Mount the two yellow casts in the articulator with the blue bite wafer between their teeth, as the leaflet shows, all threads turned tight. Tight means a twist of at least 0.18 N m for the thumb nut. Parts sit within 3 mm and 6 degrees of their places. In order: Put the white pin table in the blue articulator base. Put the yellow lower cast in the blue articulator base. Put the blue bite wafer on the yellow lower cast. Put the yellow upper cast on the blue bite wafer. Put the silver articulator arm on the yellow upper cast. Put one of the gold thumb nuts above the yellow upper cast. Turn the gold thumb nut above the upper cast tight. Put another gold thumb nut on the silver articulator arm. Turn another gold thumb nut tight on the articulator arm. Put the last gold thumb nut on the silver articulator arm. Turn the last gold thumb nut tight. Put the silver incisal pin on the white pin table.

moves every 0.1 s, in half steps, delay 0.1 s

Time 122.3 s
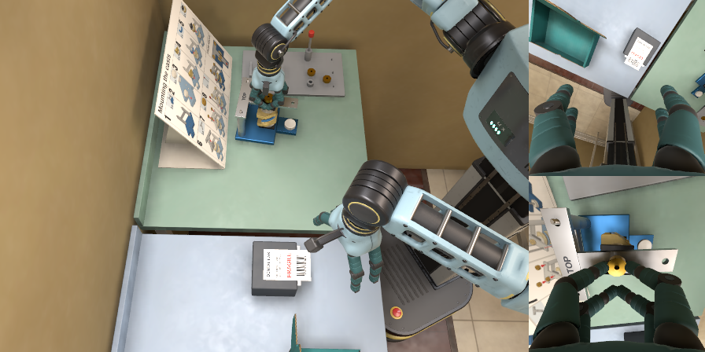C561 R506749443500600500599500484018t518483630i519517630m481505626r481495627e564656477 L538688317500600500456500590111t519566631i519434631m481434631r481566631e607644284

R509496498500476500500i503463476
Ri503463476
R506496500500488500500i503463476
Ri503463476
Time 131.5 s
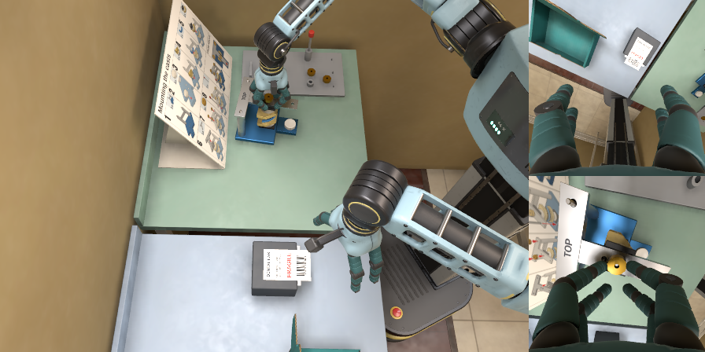C561 R508748443500600500599500515024t519480631i519520631m481515631r481486631e566657478 L539688317500600500456500590111t519566631i519434631m481434631r481566631e607644284

Rt500520492i500471486m500474486r500526485
Rt500526487i500462478m500467477r500533477
Rt500524488i500464479m500474482r500525482
Rt500520491i500468482m500477485r500522486
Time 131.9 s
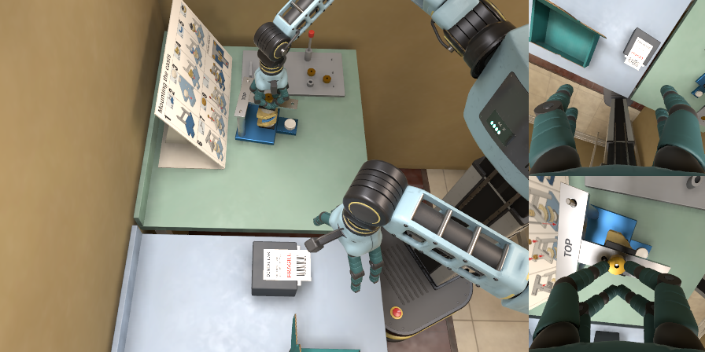C561 R508748443500600500599500515008t519488628i519512628m481505627r481495627e566657478 L539688317500600500456500590111t519566631i519434631m481434631r481566631e607643284

R504504499500504500500t500518492i500471483r500523485
R504506499t500518491i500470482m500476483r500524484
Rt500519491i500469481m500475483r500525483
R504508499
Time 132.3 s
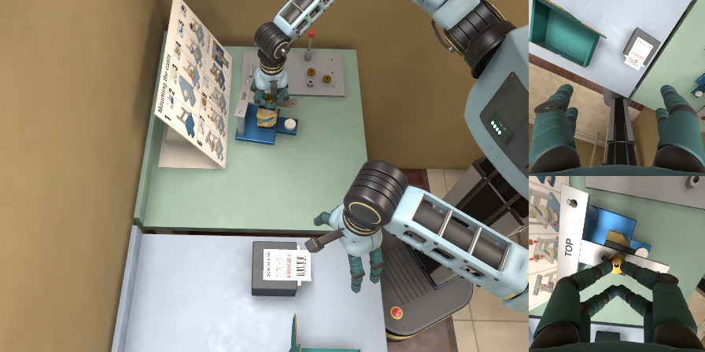C561 R508748443500600500599500514008t519487628i519512629m481505627r481495627e566657478 L539688317500600500456500590111t519566631i519434631m481434631r481566631e607644284

R504510499
R504510499498502499500
hold
hold
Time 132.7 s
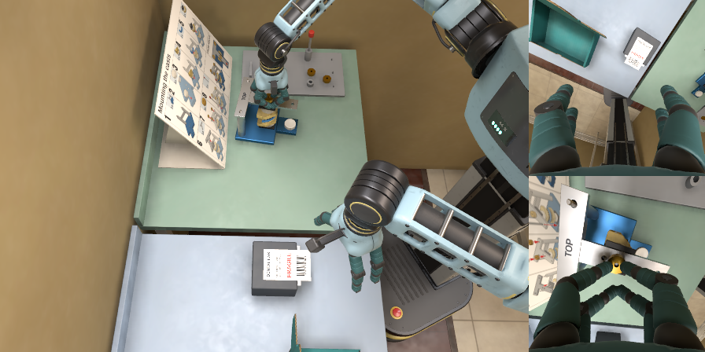C561 R508748443500600501599500514008t519487628i519512628m481505627r481496627e565656478 L539688317500600500456500590111t519566631i519434631m481434631r481566631e607644284

R504510501498506499500
R502510501498514499500
R502510501498524499500
R500510500498532499500
